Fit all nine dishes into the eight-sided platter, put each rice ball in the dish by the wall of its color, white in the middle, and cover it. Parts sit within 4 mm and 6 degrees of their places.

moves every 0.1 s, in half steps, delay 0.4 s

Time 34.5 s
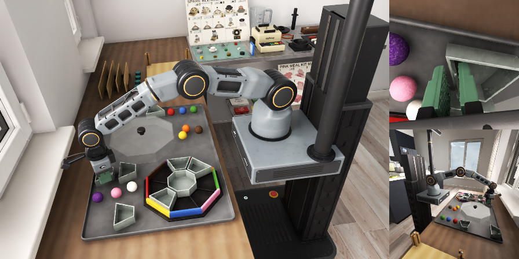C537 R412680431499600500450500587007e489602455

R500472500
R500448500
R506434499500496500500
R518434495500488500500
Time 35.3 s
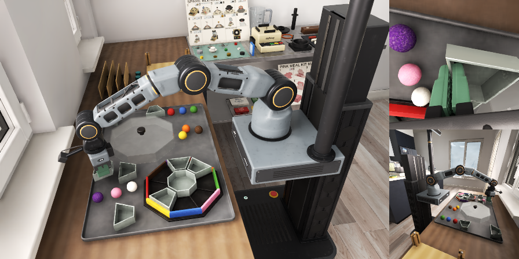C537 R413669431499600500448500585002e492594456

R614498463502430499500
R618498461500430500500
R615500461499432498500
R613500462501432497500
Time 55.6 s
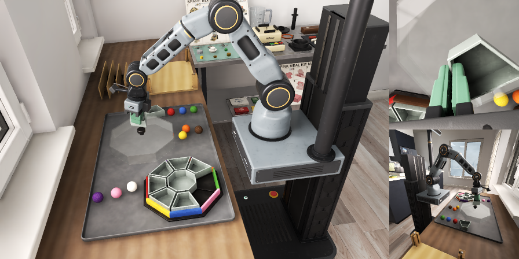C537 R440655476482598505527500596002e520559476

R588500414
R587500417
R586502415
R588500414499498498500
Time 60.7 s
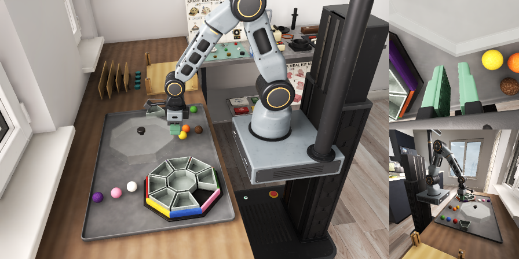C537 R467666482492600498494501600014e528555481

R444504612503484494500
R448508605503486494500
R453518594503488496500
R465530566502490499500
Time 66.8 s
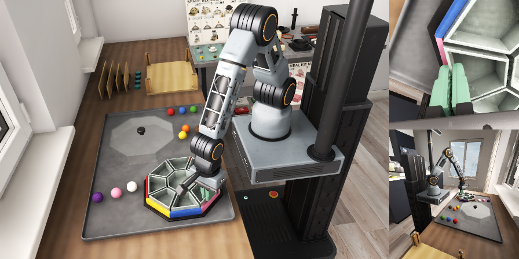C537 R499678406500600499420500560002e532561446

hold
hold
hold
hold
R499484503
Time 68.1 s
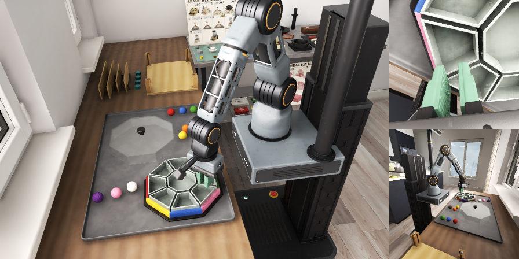C537 R496669420499600499418500557018e537554458

R474502625500490500500
R473500626500488500504
R472500624503488501500
R472500624503490501504
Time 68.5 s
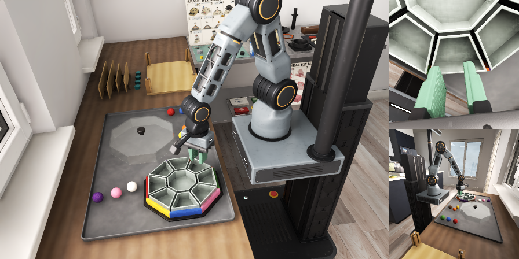C537 R490669447500600499414500551028e538552468

R471502627503490501500
R472504624503490501503
R472508617503490501500
R479518596502492499500
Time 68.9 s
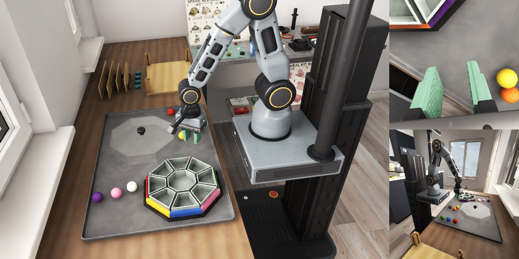C537 R485669474500600499410500544036e537552477

R485530565500494500500
R491530534
R496516514
R499504503503500501500
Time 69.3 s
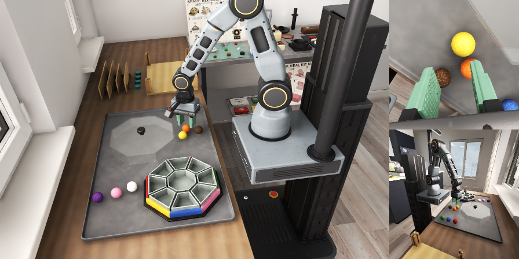C537 R480671498500600499407500538039e531554485

hold
hold
R500516500
R500530500
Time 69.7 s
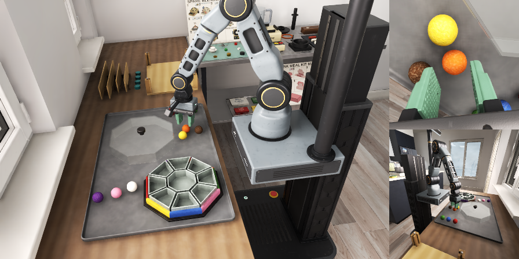C537 R479675502499600500407499537039e527556488

R500536500
R500530500500500500497
R500518500
R500506500500500500496
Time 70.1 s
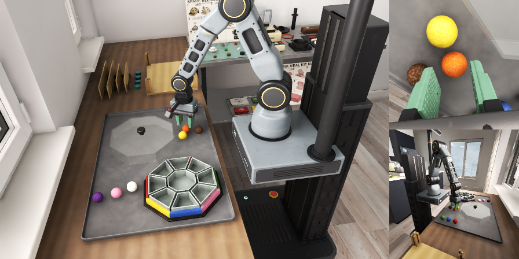C537 R479678502499600500407499537039e524557488

hold
hold
R500500500500500500497
hold
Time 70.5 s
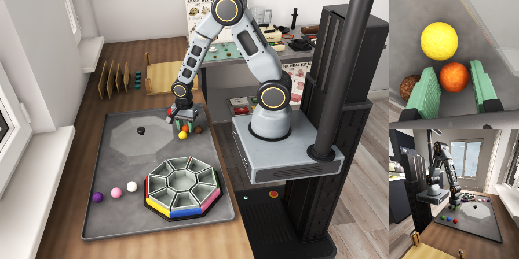C537 R479682502499600500407499537039e521559490

hold
R500500500500500500497
hold
R500496500
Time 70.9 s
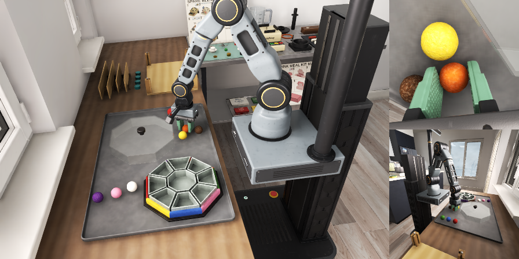C537 R479682502499600500407499537032e521559489

R500472500
R499446498
R502430487
R505432472
R511452437
R517476402
R522492381
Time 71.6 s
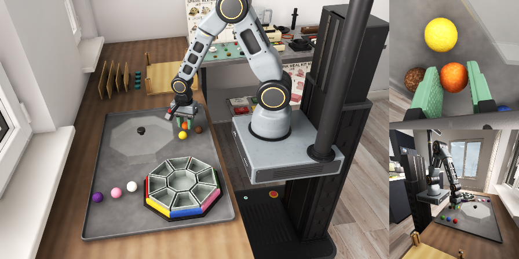C537 R479674502499600500407499537032e529555487

R524498376
R523500374
R522502372
R523504374
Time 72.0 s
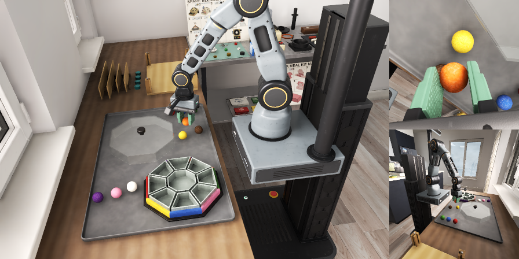C537 R482666486499600500407499537032e538551479

R521508379
R518520399
R513536427
R507546462
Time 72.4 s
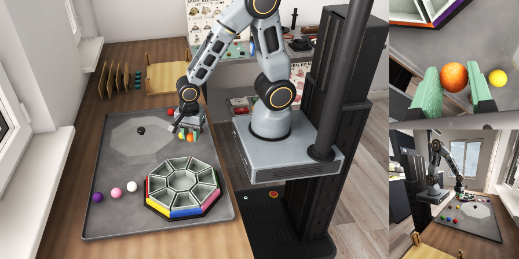C537 R486665459499600500407499537032e540551472

R502546487
R499530498
hold
hold
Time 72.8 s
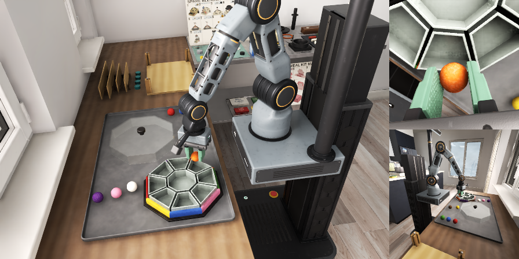C537 R490671440499600500407499537032e534554464

R500500500500500500508
hold
hold
hold
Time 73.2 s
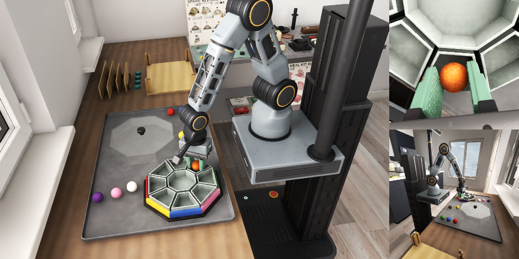C537 R490676439499600500407500537032e531555462

hold
hold
R499496503
R500478509500502500500
R501462522500506500500
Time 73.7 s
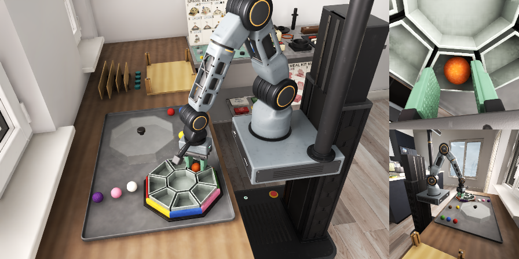C537 R490676439499600500407500537040e531555462

R502464554500514500500
R502478583500520500500
R503490603500526500500
R503496607500528500500
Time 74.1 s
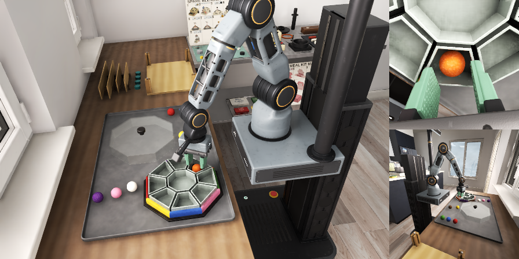C537 R490671442499600500408500538040e535553465

R503500610500528500500
R504502612502528499500
R503500610502528499500
R502502608503526501500
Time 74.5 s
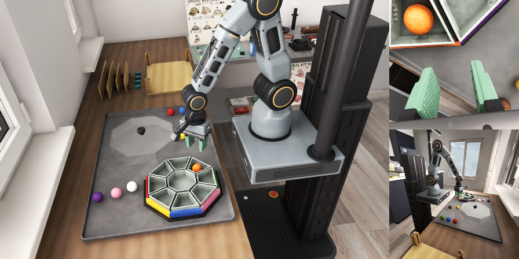C537 R490668462499600499416500554040e541551474

R501508602503524501500
R502518588502522499500
R500528559502516499500
R500534534
